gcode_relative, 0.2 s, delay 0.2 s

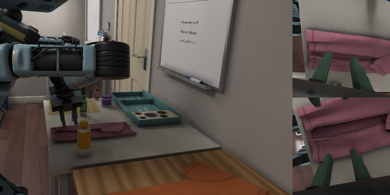R 306 -47 856, 15 20 -97, 99 -1 15, 34. L 312 57 859, 15 -28 -95, 99 0 16, 34. Base. Camera 189 -1066 1248, 38 89 -26, 93 -37 7

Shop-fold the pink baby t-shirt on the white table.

M100 (base) -31.7 0.1 0.0
